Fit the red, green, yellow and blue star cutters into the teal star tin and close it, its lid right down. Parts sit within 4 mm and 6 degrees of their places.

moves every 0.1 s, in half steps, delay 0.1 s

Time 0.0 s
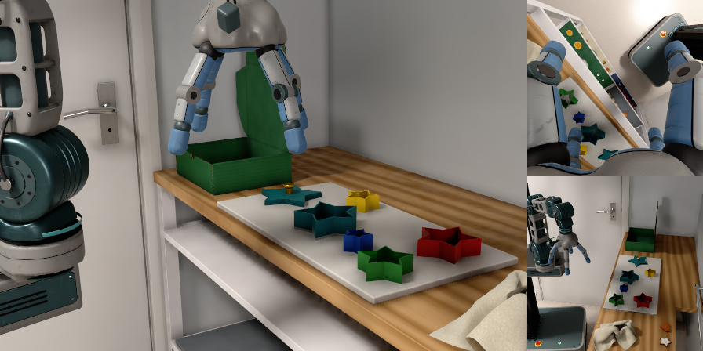C515 R492538446500600500435500576161t500407658i593500658m500593658r407500658e422487460

hold
B505500504
B518500512
B532501521
B539501526
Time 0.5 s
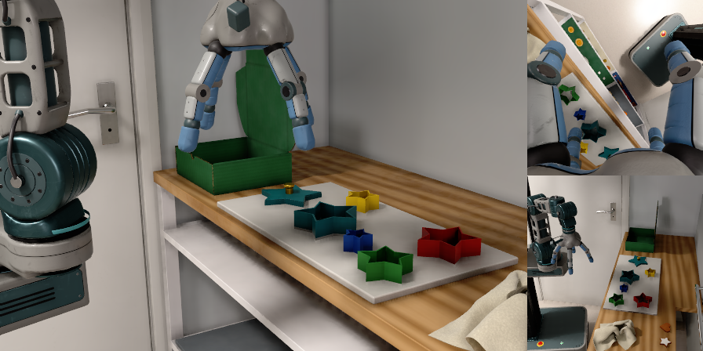C515 R498538455500600500433500574161t500407658i593500658m500593658r407500658e428487466

R502500504 B535501524
B523500515
R496498495
hold
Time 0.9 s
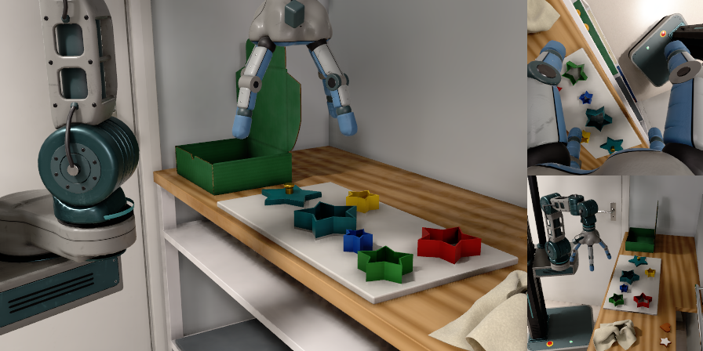C515 R508538468500600500429500571161t500407658i593500658m500593658r407500658e437487476

hold
hold
hold
hold
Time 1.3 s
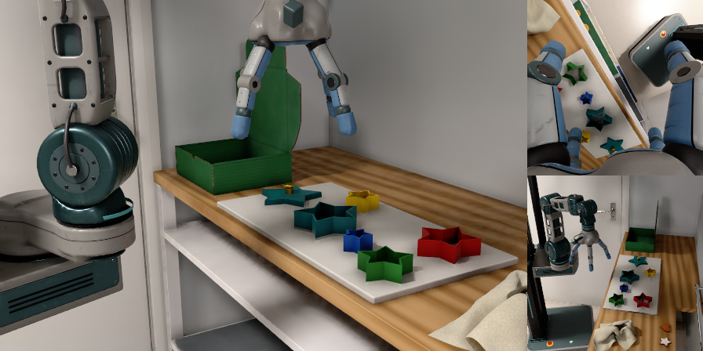C515 R507538467500600500429500571161t500407658i593500658m500593658r407500658e437487475

hold
Ri505500498r495500498
Ri514500493r486500493
Ri520500489r480500489
Ri520500488r480500488
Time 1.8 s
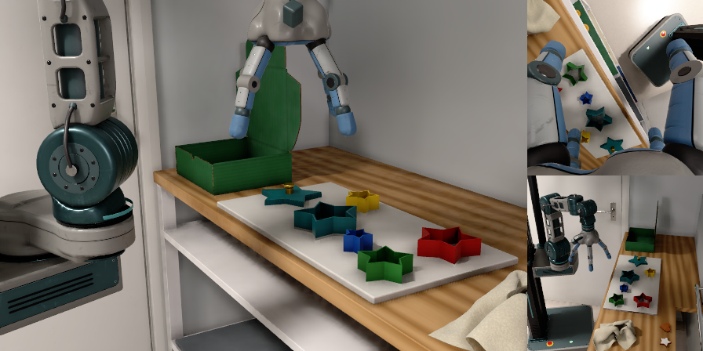C515 R507538467500600500429500571161t500407658i605500652m500593658r395500652e437487475

Ri517500488r483500488
Ri512500490r488500490
Ri508500493r492500493
hold
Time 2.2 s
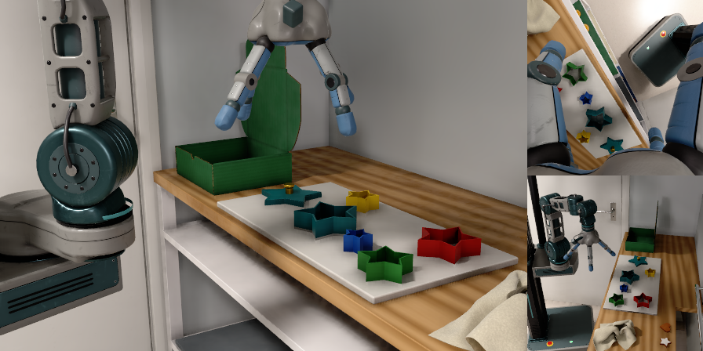C515 R507538467500600500429500571161t500407658i622500640m500593658r378500640e437487475

R502500501t500504500m500496500
R520508510500498500500t500512500m500488500
R544516522t500512500
R569526531500496500500t500511499m500489499
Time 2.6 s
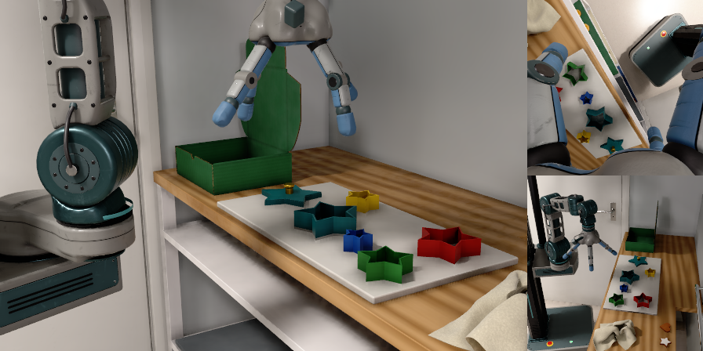C515 R511540469500600500429500570147t500417658i625500638m500584658r375500638e441487476

R585534538500496500500t500511500m500490500
R589538542500496500500t500512500m500489500
R591540543500496500500t500512500m500488500
R588542543500496497500t500511500m500489500
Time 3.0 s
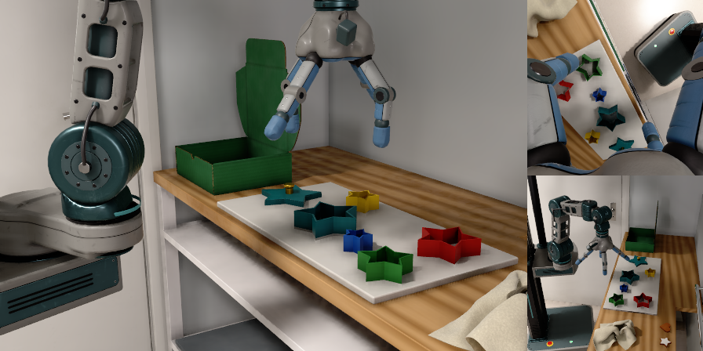C515 R529547478499600500427499568121t500432658i625500638m500571658r375500638e458489480

R586546542500496497500t500512500m500489500
R585550541500496497500t500512500m500489500
R585554538500496497500t500512500m500489500
R583558537500494497500t500512500m500489500
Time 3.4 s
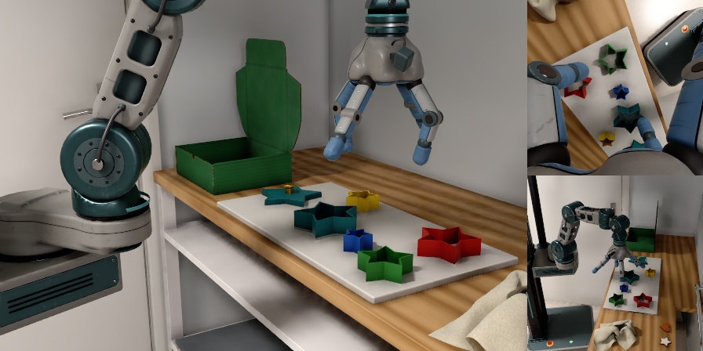C515 R545556485499600500425499566096t500445658i625500638m500560658r375500638e476496485

R579562536t500505500m500488500
R573570534501496498500t500505500m500494500
R565578530501496498500t500508498i498500501m500489498r502500501
R550578524500496497500t500502500i499500500m500496500r501500500
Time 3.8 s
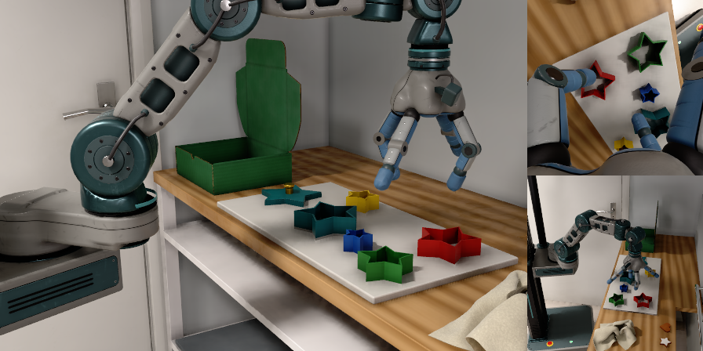C515 R561570492499600500423499564076t500454658i624500638m500549658r376500638e491507490

R535576517500496497500t500508498i498500502m500486497r502500502
R520562510500494497500t500497501i501500499m500501501r499500499
R510546503
R503524500i501500499r499500499
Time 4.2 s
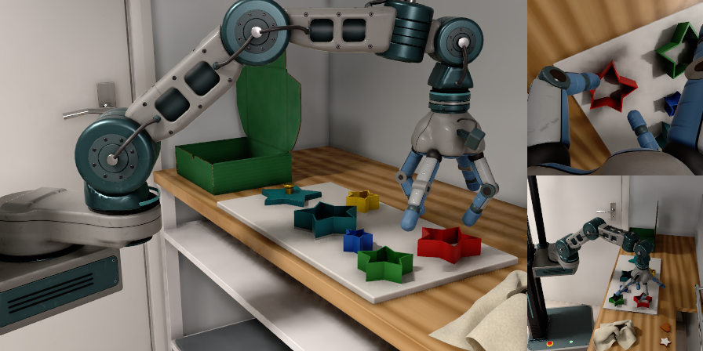C515 R568585496499600500421499561064t500458657i623500639m500541657r377500639e496512492

hold
Rm500501500
hold
hold
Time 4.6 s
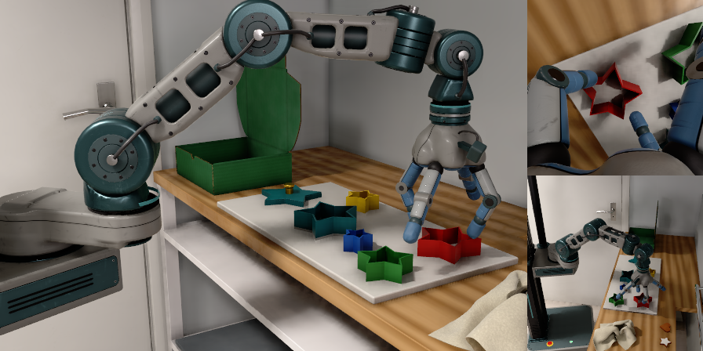C515 R568587495500600500421500561071t500455658i624500638m500545658r376500638e496512492

R500514500t500505500m500494500
R501526498
R501528498t500505500m500494500
R500520500t500505500m500494500
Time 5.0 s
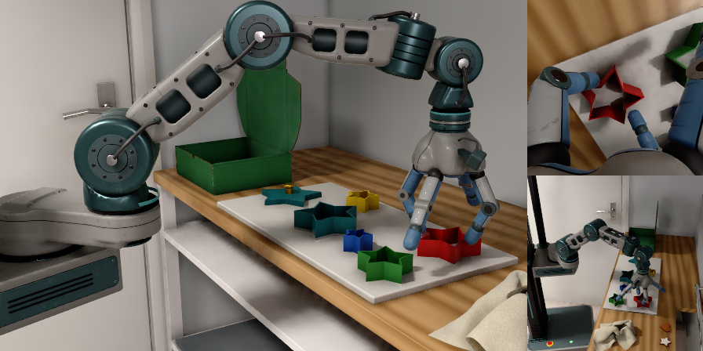C515 R568591495500600500421500561061t500460658i624500638m500540658r376500638e497513491

R499510502t500505500m500494500
Rt500505500m500494500
Rt500506500m500498500
R500498500t500503499i499500501m500495498r501500501
R500484500t500505497i496500504m500490496r504500504
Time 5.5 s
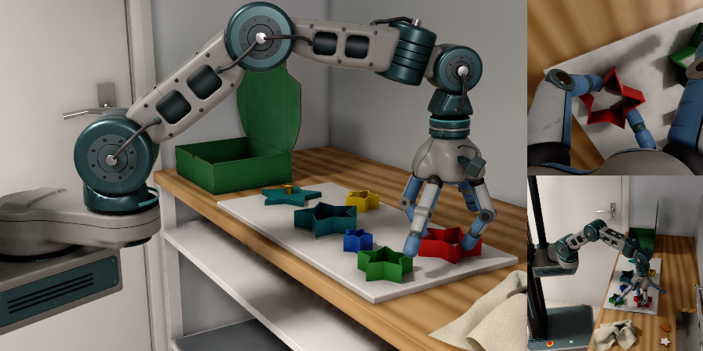C515 R568592495500600500421500561052t500465658i624500638m500536658r376500638e497513491

R499468502t500507496i493500506m500485494r507500506
R496454502500502500500t500508497m500486495e492494497
R491450505500506500500i493500505m500487496r507500505
R474462518500512500500i493500505r507500505
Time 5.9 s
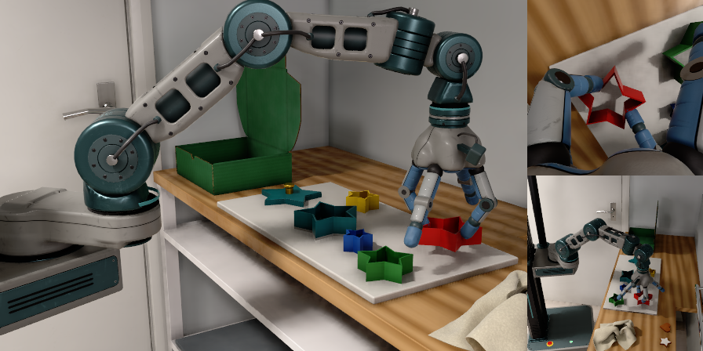C515 R567585496500600500421500562051t500465657i618500643m500534657r382500643e495511491

R450476535500516500500i493500505r507500505
R429488549500518500500i493500505r507500505
R416494556500518503500i493500505r507500505
R411498562500518503500i493500504r507500504
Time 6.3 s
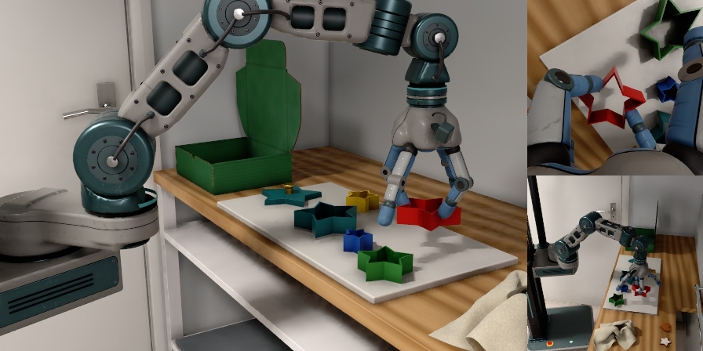C515 R556581503501600500429501571051t500465657i610500649m500534657r390500649e483501493

R410498564502520501500i493500504r507500504
R408498563502520501500i494500503r506500503
R411500562500518503500i494500503r506500503
R419502559500518503500
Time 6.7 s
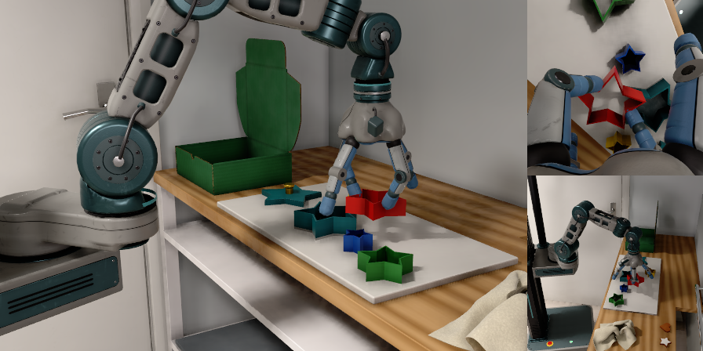C515 R535580518501600500441500581050t500465657i601500654m500534657r399500654e469493496

R431504550500518503500
R447506535499518502500
R466510524499516502500
R485508513
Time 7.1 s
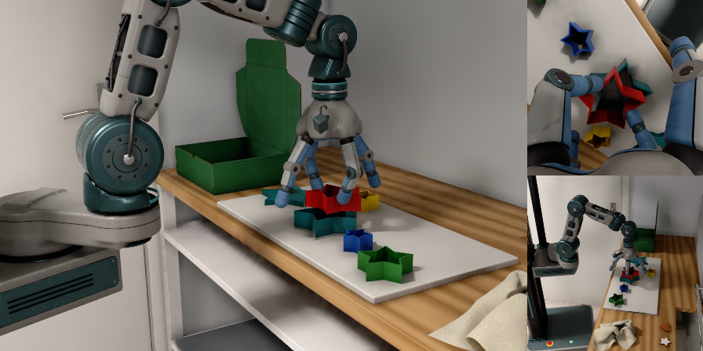C515 R524581526500600499451501587050t500465657i599500655m500534657r401500655e462490498

R495502504502502501500
hold
hold
hold
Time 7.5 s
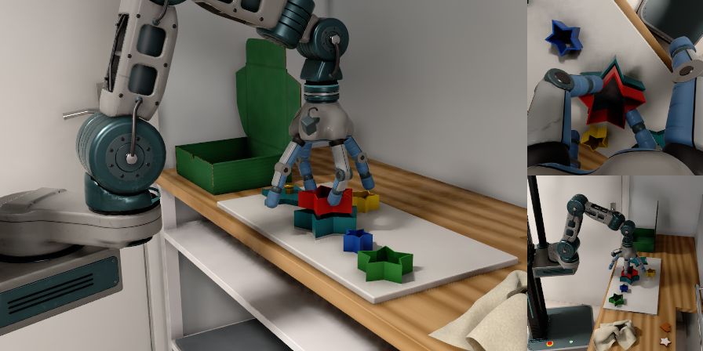C515 R522582527500600500453500588050t500465657i599500655m500534657r401500655e462490498

R502506501
R502510501
R502516501
R500518500
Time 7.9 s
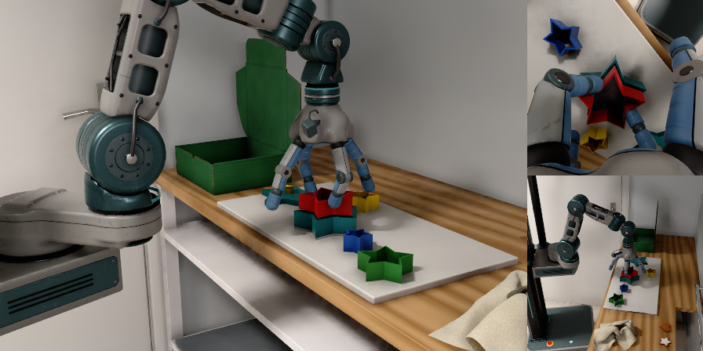C515 R523584527500600500453500588050t500465657i599500655m500534657r401500655e463490498

R500518500
R500514500
hold
hold
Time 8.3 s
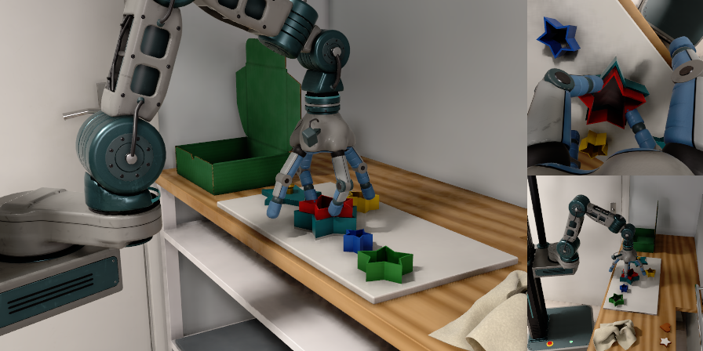C515 R523587527500600500453500588050t500465657i599500655m500534657r401500655e464491499

hold
R500502500t500504499m500493498
Rt500499500m500500501
Rt500498500m500502500
R500496497t500496500m500503500
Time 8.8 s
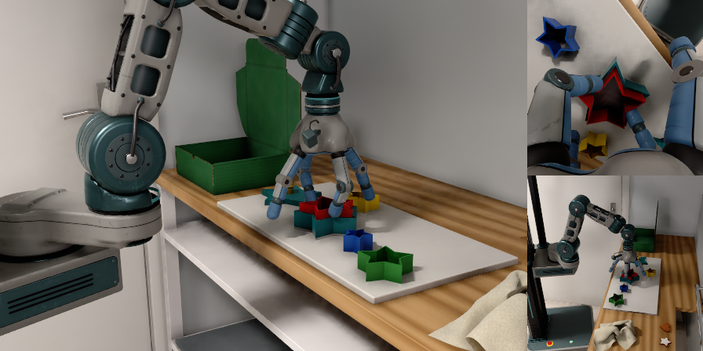C515 R523587527500600500453500588054t500463657i599500655m500536658r401500655e464491499

R505488486500498500500
R512480471500494500500t500499500i502500499m500503500r498500499
R520482452500492500500i513500493r487500493e502502471
R528488435500490500500t500500501i515500491r485500491
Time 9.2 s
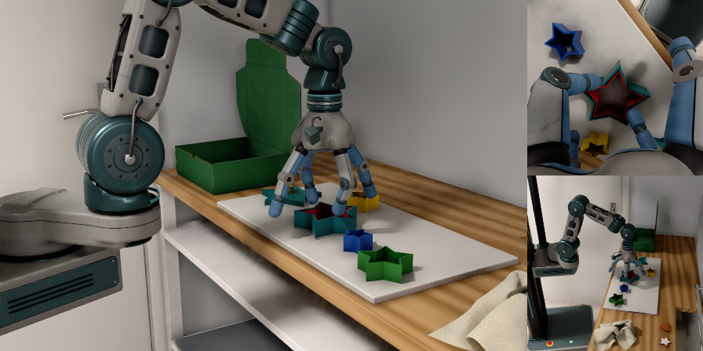C515 R525584521500600500450500587059t500461657i602500654m500539658r398500654e464491495

R535494423500490500500t500499501i514500491m500501500r486500491
R535498419500490500500i513500490r487500490
R535500416500490500500i511500491r489500491
R536500414500490500500
